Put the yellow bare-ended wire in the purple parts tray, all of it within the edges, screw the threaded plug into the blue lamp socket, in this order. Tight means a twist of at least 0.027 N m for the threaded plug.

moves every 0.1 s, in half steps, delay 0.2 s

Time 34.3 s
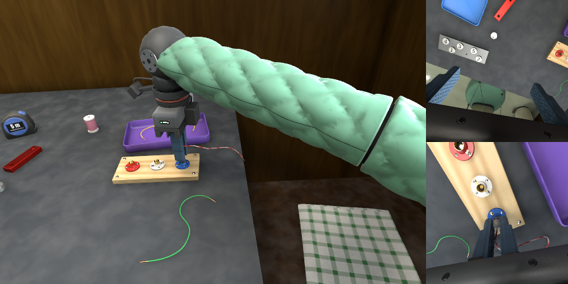C535 R478591370500600500529500596010e572552288 L387525351500600500599500517110e291487270

R498498499502612501500e494508505
R498498499502612501500
R500498500500612500500
R500498500500612500500
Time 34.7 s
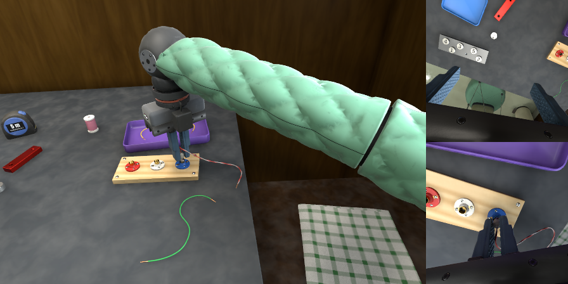C535 R478591370500600500590500543010e572553288 L387525351500600500599500517110e291487270

R498498499500614500500e490510507
R500498500503614500500
R500498500503612500500
R498498499500612500497e490512507
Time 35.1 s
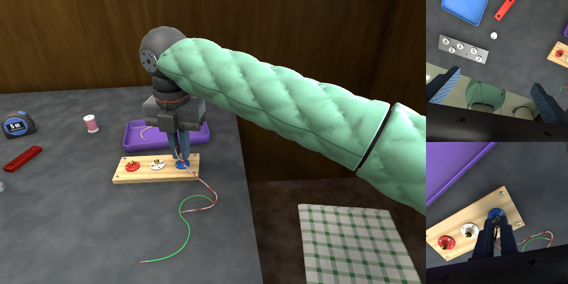C535 R477591370500600499592500462010e572555288 L387525351500600500599500517110e291487270

R498498499500610500500
R498498499500610500500
R498498499500612500500
R498498499501596498508e490510507
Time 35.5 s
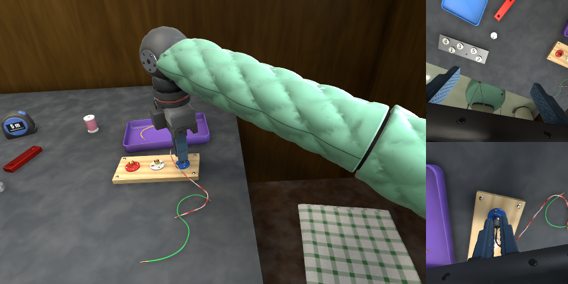C535 R478591370500600500534500406010e571556288 L387525351500600500599500517110e291487270

R498498499503520500500
R498496499502436501500
R500496497500396500500e491498508
R500496497501388498500
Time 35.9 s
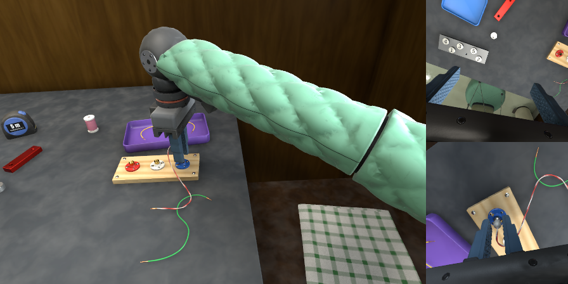C535 R478591370500600500479500402018e571557288 L387525351500600500599500517110e291487270

R497496498500388500500e491496508
R498494499500386500500
R498494499500388500500
R500498497500388500500e491498508
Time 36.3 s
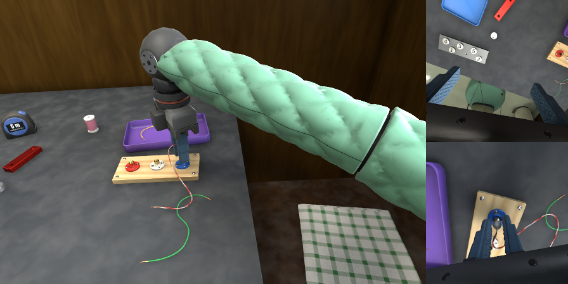C535 R478591370500600500556500417018e572556288 L387525351500600500599500517110e290487270

R500496497500390500500
R500496497501388498500
R497496498501390498500e491498508
R497496498500390500500
